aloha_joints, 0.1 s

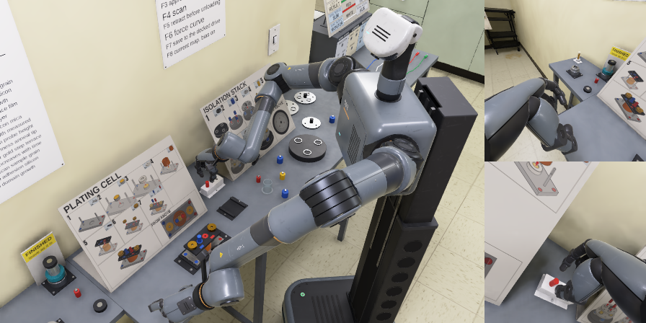R joints 44 54 -72 114 27 -96 121, 536 -201 81, 0 0 -100, 65 -76 0, 14, tips 16 25 123, 25 68 124, 6 44 75, -13 41 66. L joints 107 64 -147 98 159 13 30, 636 309 130, 24 -60 -77, -86 -49 12, 23, tips 17 -19 108, 26 -73 109, 6 -44 75, -13 -41 67. Torso joints 755. Base. Camera 505 948 1167, -6 -74 -67, -100 8 0
[1.876, 1.113, -2.560, 1.717, 2.775, 0.231, 0.517, 0.24, 0.017, -0.019, 0.108, 0.026, -0.073, 0.109, 0.006, -0.044, 0.075, -0.013, -0.041, 0.067, 0.767, 0.948, -1.250, 1.985, 0.467, -1.674, 2.105, 0.15, 0.016, 0.025, 0.123, 0.025, 0.068, 0.124, 0.006, 0.044, 0.075, -0.013, 0.041, 0.066, 0.755, 0.000, 0.000, 0.000]

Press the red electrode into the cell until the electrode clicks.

[1.876, 1.114, -2.560, 1.717, 2.775, 0.231, 0.517, 0.24, 0.018, -0.019, 0.108, 0.027, -0.073, 0.109, 0.006, -0.044, 0.074, -0.013, -0.041, 0.067, 0.753, 0.932, -1.266, 1.956, 0.445, -1.651, 2.111, 0.15, 0.016, 0.025, 0.123, 0.026, 0.068, 0.124, 0.006, 0.044, 0.075, -0.013, 0.041, 0.066, 0.755, 0.000, 0.000, 0.000]
